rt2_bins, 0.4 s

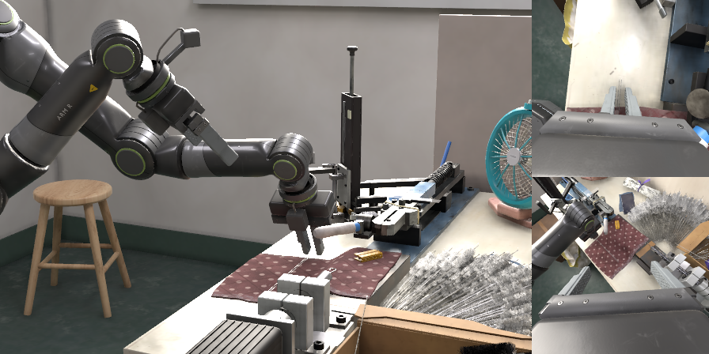R 615 129 273, 37 57 -73, 80 -60 -6, 110. L 647 454 19, 3 42 -91, 100 4 6, 16. Camera 1244 -1006 549, -42 88 -24, 90 43 -1

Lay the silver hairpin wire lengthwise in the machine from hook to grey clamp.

0 128 128 128 128 128 128 0 128 128 126 128 128 128 219
